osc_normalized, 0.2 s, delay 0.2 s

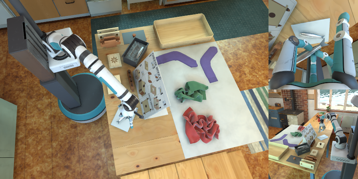R 383 -559 158, -10 6 -99, -96 25 12, 15, tips 0 -18 132, 98 -32 141, 7 10 132, -9 14 132, -93 -30 143. Base. Camera 326 -839 1252, 14 36 -92, 95 -32 2

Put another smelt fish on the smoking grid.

[0.007, 0.063, 0.000, 0.001, -0.022, 0.230, 0.86, 0.000, 0.000, 0.000, 0.000, 0.000, 0.000, 0.000, 0.000, 0.000, 0.000, 0.000, 0.000, 0.000, 0.000, 0.000, 0.000, 0.000, 0.000]
